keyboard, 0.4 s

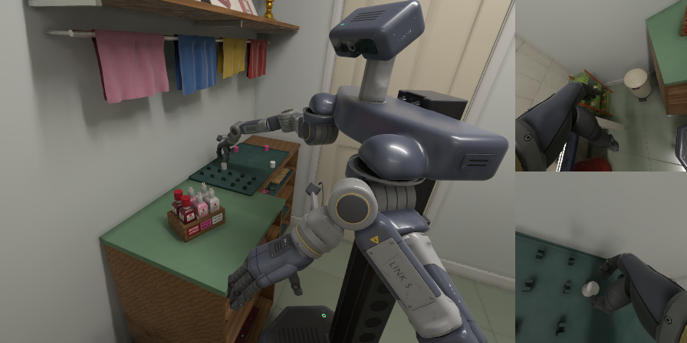R -172 611 1356, 0 100 0, -68 0 73, 42, tips 15 19 125, 23 75 126, 6 75 125, -10 40 66, -22 39 60. L 34 413 328, 0 100 0, 100 0 5, 96, tips 15 12 123, 21 -106 124, 4 -106 125, -13 -107 122, -28 -104 102. Base. Camera 678, 2 45 89, 100 -4 0

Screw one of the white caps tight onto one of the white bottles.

R> d1 f24 w1
